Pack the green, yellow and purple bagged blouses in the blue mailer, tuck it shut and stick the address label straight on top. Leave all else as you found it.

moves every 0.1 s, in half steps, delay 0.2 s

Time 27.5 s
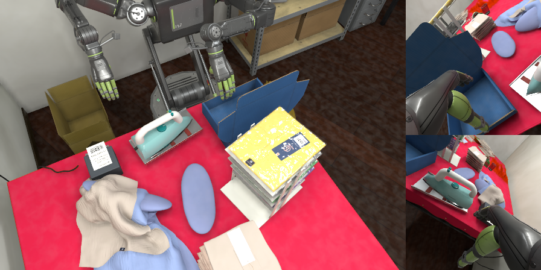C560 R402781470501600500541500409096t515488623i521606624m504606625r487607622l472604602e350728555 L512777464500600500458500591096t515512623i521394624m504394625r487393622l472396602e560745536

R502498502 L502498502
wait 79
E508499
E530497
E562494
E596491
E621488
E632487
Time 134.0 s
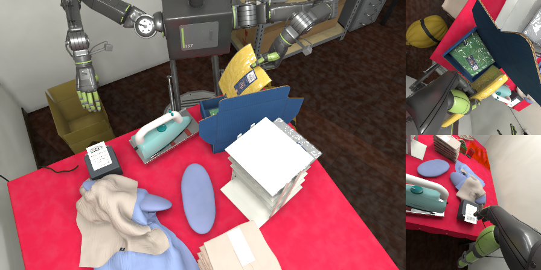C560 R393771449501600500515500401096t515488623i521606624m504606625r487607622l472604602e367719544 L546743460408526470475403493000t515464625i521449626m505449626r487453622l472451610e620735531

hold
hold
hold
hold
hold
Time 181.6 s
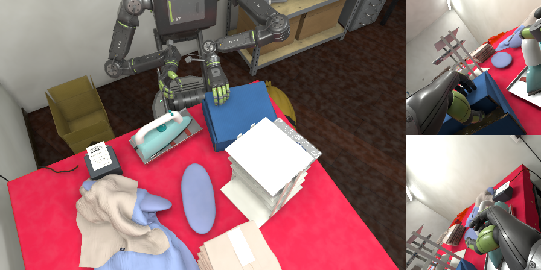C560 R468783465559497420420499441023t515528624i521566625m504566625r487566622l473568610e391811522 L512801465511588453479548585051t514490625i521425626m504423625r487428622l472428609e574749518

Lt500495500
L502502499t500497500m500501500
L501502504506500501500t500499500i500501500m500501500
L500500510508498501500t500501500i500498500m500498500r500498500l500498500
L498500514511498501500t500503500i500497500m500497500r500497500l500496500
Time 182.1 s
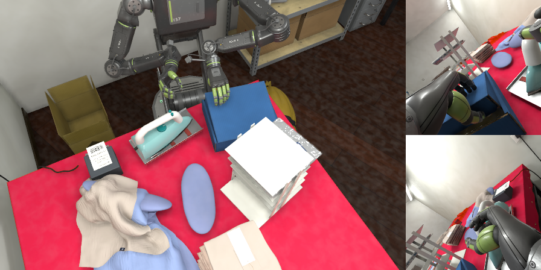C560 R468783465559497420420499441023t515528624i521566625m504566625r487566622l473568610e391811522 L512801465511588454479548585053t515492625i521425626m504423626r487428622l472428609e574749518

L496500518512500503500t500505500i500490500m500491500r500489500l500488500
L496498518512500503500t500509500i500483499m500486499r501485500l500480498
L498498514510498503500i499485499m500487499r500481499
L499500508507498502500t500500499m500493499r500490499
L498504507507500502500t500495500i500501500m500501500r500497499e503494500
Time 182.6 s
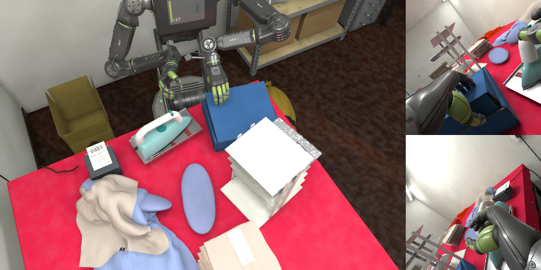C560 R468783465559497420420499441023t515528624i521566625m504566625r487566622l473568610e391812522 L511801468510592462477539589073t515500625i522412626m504411626r487416622l472415609e574748518

L498510507511500501500i500504500r500502500
L497514510515500503500i500504500m500504500l500501500
L497524510519500505500i500504500
L497528510522502506500m500506501l500501501
L499526508521502504500i500504501m501508501
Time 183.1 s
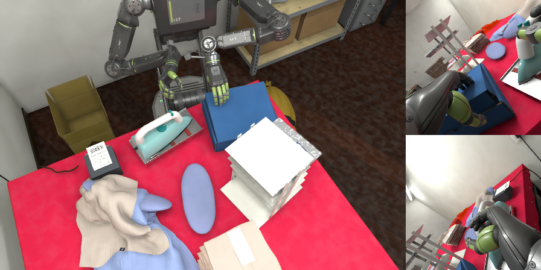C560 R468784465559497420420499441023t515528624i521566625m504566625r487566622l473568610e391812522 L510803470508595470475531592080t515499624i521405625m504403625r488407622l472406607e574747518

L499520506516500505500i500503501
L499518506512500503500m501509500l500499500
L501514504510500503500i500501500m500510500
Li500499500m500508500
L499506506
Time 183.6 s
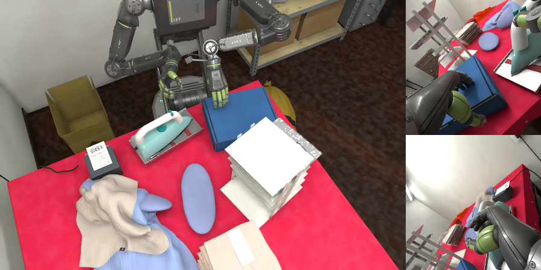C560 R468783465559497420420499441023t515528624i521566625m504566625r487566622l473568610e391812522 L510808472504599484475516595076t515499624i521409626m504406625r488407622l472407608e575749519

hold
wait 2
R497488490499498506500t500496500i500503500m500503500r500504500l500504500 L501494504
R492474473499496511500 L501480504
R484456449497492522500 L498464501m500502501e502474499
R476444430497488532500e474462472 L498456501m500496500e500468500
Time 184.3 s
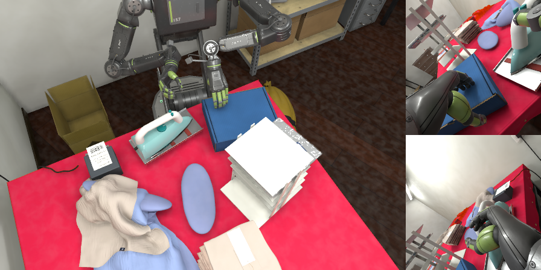C560 R468783464560498420420497440024t515527624i521566625m504567625r487567622l473569610e391811521 L510808472504599486475514596074t515499624i521408626m504410625r488407622l472407608e575749519

R467434415495484539500e429410441 L500458500m500495500
R460434407494480545500e408374434 L501468502
R450434400494480551500e408368463 L500480500m500498500
R444446402493480553500e418384493 L500492503
R435460403492478555500e427394511
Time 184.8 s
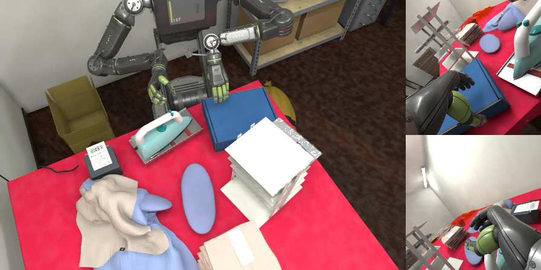C560 R462769445567515428433472432030t515524624i521569625m504569625r487570622l473572610e376792508 L510799472503599487475514596075t515499625i521408626m504409626r488407622l472407608e576742520

R425472406490478556500e438404521
R415490414489478554500e451422525
R409506422488478553500e464442525 L501500502
R404524435488480550500e474458522
R400540446488482547500e480470520
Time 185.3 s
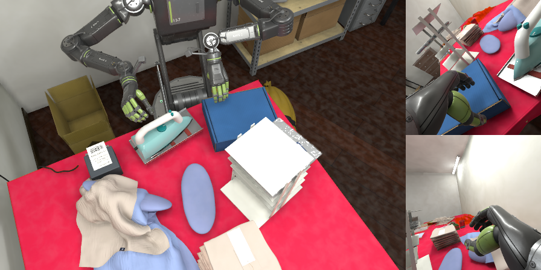C560 R444761420566543439470440426030t515524624i521569625m504569625r487570622l473572610e358765511 L510798472503599487475514596076t515499625i521408626m504408626r488407622l472407608e576742520

R402552462486486541500e488492517
R402562475485488537500
R410570492489490531500
R413572502488492527500e496546528
R418572515487496523500
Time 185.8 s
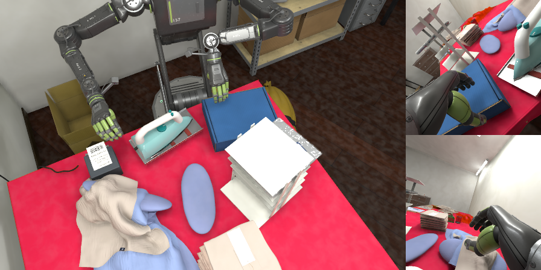C560 R417773406555560442508427433030t515524624i521569625m504569625r487570622l473572610e353760516 L510798472503599487475514596076t515499625i521408626m504408626r488407622l472407608e576742520

R421572526486498518500
R425574538488500514500
R428576551489504511500
R435570560487506510500
R443564567488508507500
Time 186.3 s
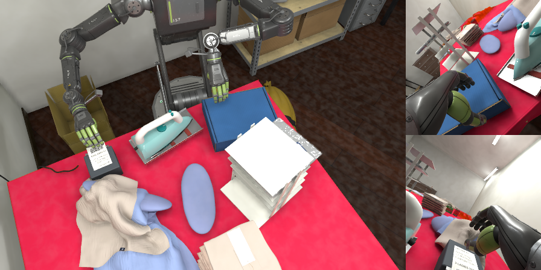C560 R394792410545562436526422442030t515524624i521569625m504569625r487570622l473572610e352773526 L510798472503599487475514596076t515499625i521408626m504408626r488407622l472407608e576742520

R455548560491508505500
R472532545494506502500
R488516527497504500500
R497506512
hold
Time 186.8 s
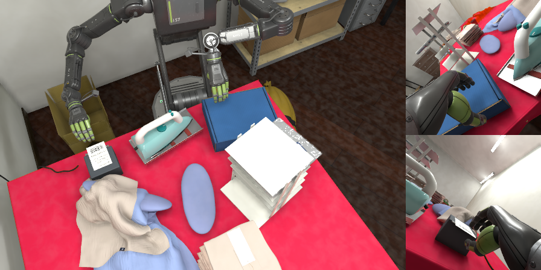C560 R380807424537558428527418449030t515524624i521569625m504569625r487570622l473572610e353785543 L510798472503599487475514596076t515499625i521408626m504408626r488407622l472407608e576742520

hold
hold
R502496503
R505494504
hold
hold
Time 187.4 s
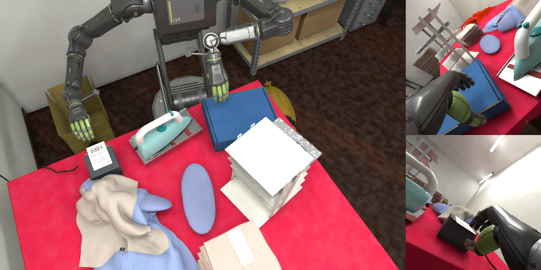C560 R380808425537558427526418449030t515524624i521569625m504569625r487570622l473572610e353785544 L510798472503599487475514596076t515499625i521408626m504408626r488407622l472407608e576742520

hold
R505500496
R511502489
R517504479
R519504472
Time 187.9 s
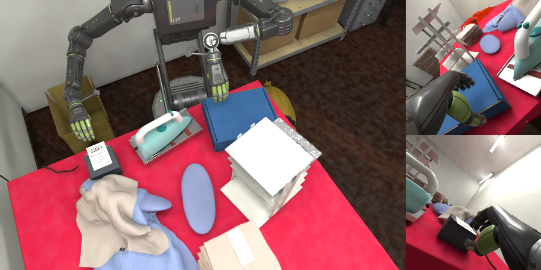C560 R380808424537558427526418449030t515524624i521569625m504569625r487570622l473572610e353786544 L510798472503599487475514596076t515499625i521408626m504408626r488407622l472407608e576742520

R523504467
R521504466
R519500470
R514496476
R511496484
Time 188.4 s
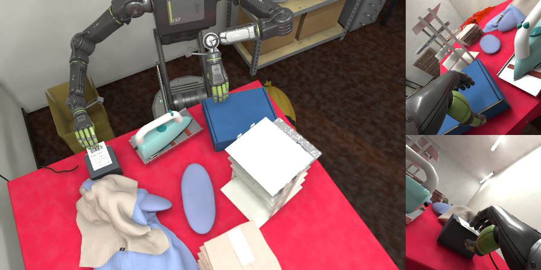C560 R385810416537558427526418449030t515524624i521569625m504569625r487570622l473572610e356788536 L510798472503599487475514596076t515499625i521408626m504408626r488407622l472407608e576742520

R508498491
hold
hold
hold
hold
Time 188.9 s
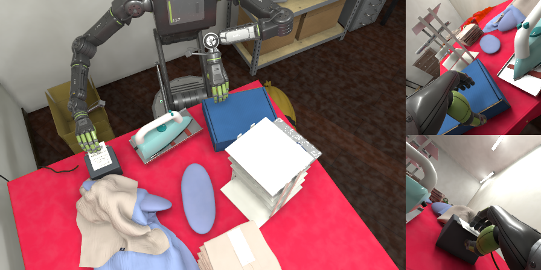C560 R387810412537558427526418449030t515524624i521569625m504569625r487570622l473572610e358789532 L510798472503599487475514596076t515499625i521408626m504408626r488407622l472407608e576742520

Rt500506500i500495500m500495500r500495500l500495500 L509488495502506503500t500496500i500504500m500505500r500505500l500505501
L519480485506514505500
Rt500506500i500495500m500495500r500495500l500495499 L539470472511526511500t500496500m500505500r500505500l500506501
Rt500505500i500495500m500495500r500495500l500494499 L559462465515536513500t500496500i500503500m500505500r500505500l499501499
Rt500504500i500495500m500495500r500495500l500494500 L581460457517544515500t500496500i500504500m500505500r500505500l499499499
Rt500504500i500494500m500495500r500495500 L595468456515550516500t500496500m500505500r500505500l499497498e553490568
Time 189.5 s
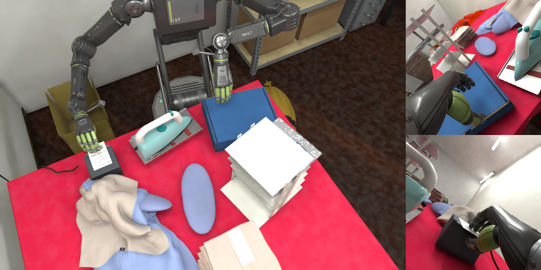C560 R387810412537558427526418449018t515530624i521564625m504564625r487565622l473566609e358789532 L515794467496600494488506599067t515495625i521412626m504413626r488412622l473417611e582740525

Rt500505500i500500499m500500499r500495500l500495500 L599480458508550514500t500496500i500504500m500505500r500505500l499497498e539500553
Ri500501499r500495500l500495500e506506501 L597490465501548512500t500496500i500504500m500505500r500505500l499496498e525516536
Rt500505500r500495500l500495500 L592500469496548511500t500496500i500504500m500505500r500505500l499492498
Rt500505500r500499500l500495500 L589504471487550510500t500496500i500504500m500506500r500505500
Rt500505500i500501500l500496500 L584506471479552509500t500496500i500505500m500506500r500505500e500566500
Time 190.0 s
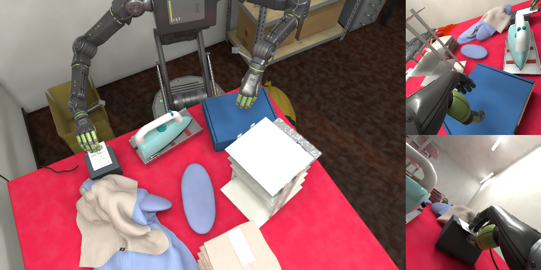C560 R387810412537557427526418449010t515537625i521562625m504562625r487558622l472558609e359789532 L540788457485598508532497595054t515489625i521418626m504421626r488420622l473418611e595740540

Rt500503499l501500500 L575506467472554509500t500496500i500505500m500506500r500505500
R500494500t501506498i500498500m500499500l500506500 L565504467466550509500t500496500i500505500m500506500r500505500
R501490502t501506497i500496499m500498499l500506500 L549496469464540505500t500496500i500506500m500506500r500505500
R498482504t501506497i500496499r500497499l500503500 L534496476467530503500t500496500i500506500m500506500r500505500
R496472508t501506498i500497499m500498500 L522494483476520501500t500496500i500506500m500506500r500505500
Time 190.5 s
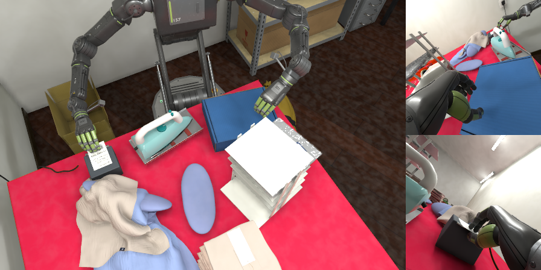C560 R387810412537558427526418449005t515542624i521562625m504562625r487559622l472557609e359790532 L559790448477597494570521568040t515483625i521425626m504430626r488428622l472410609e594754540

R493458513t500505499i500499500m500499500 L511494491484512499500t500496500i500506500m500506500r500505500
R490448520 Lt500496500i500506500m500506500r500505500
R485440527t500503499i500499500 Lt500495500i500506500m500506500r500505500
R480432533499502498500t500504499i500497500m500499500r500499500 Lt500495500i500506500m500506500r500505500
R489426529t501505498i500496499 Lt500495500i500507500m500506500r500505500
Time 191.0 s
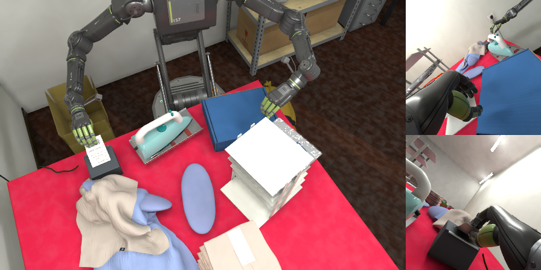C560 R386801415537558427526418449000t516546623i521559625m504560624r487556622l473559609e354784535 L563789444474595482578531554025t515477625i521435626m504440626r488436622l472410609e592758537

R502426516500502500500t501505498m500498500l500499500 Lt500495500i500507500m500506500r500505500
R522426496498504501500t501507497i500495498m500497499r501498499 Lt500495500i500507500m500505500r500505500
R546430472497504500500t501508497m500496499 Lt500495500i500507500r500505500
R564436458499504498500i499495498m500497499 Lt500495500i500506499m500502499r500505500
R568444457499506498500 Lt500495500r500505500
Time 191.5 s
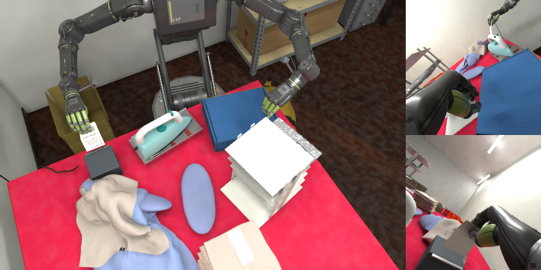C560 R389780417535557426525418449000t516547622i521558625m504559625r488554621l472558609e348771537 L563789444474595482578531554007t515469625i521445626m504449626r488444622l472410609e591757537

R566450461497506500500 Lt500495500
R546466477497504500500i500494498 Lt500495500
Lt500495499
Lt500495499
Lt500495500
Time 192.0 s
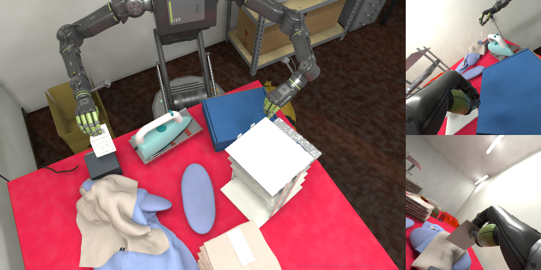C560 R401771409533556424522417448000t516547622i521559624m504559625r488554621l472558609e350768527 L563789444474595482578531554000t515463625i521450625m504450625r488449622l472410609e591757537

hold
Lt500499500
R501498502 Lt500496498i500504499m500501500
hold
R500498503
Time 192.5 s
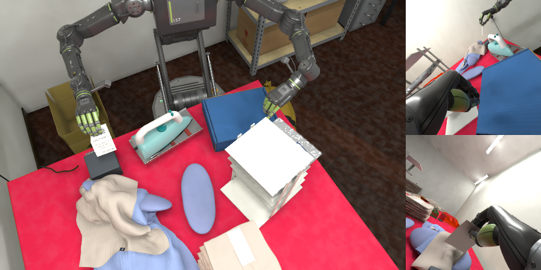C560 R401771409533556424522417448000t516547622i521559624m504559625r488554621l472558609e350768527 L563789444474595482578531554000t515460625i521448626m504450625r488449622l472410609e591757537

hold
hold
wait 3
R541474488499504498500
R582452475497506500500
R607444478497508500500
